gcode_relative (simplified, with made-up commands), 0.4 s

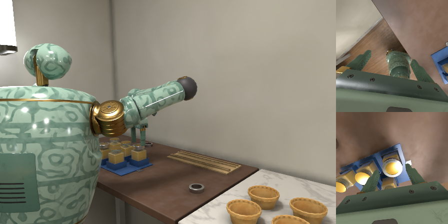R 420 -266 119, 1 0 -100, -75 -66 -1, 72. L 481 236 153, 0 -1 -100, 0 -100 1, 110. Base. Camera -772 -491 435, 99 7 -14, 6 -100 -2

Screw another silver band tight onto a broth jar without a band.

T1 G91 G1 X0.3 Y-0.6 Z33.4 A-0.1 B0.1 C20.0 S72.4
